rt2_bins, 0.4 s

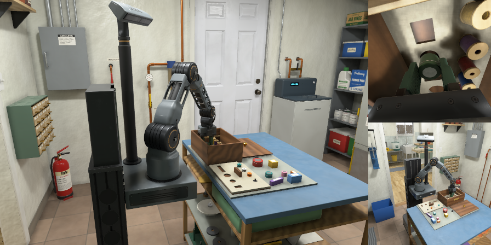R 374 314 67, 0 0 -100, 100 0 0, 38. Base. Camera -107 -965 561, 25 93 -26, 96 -26 -1

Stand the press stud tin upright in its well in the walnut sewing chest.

0 128 128 125 128 128 128 254 128 128 128
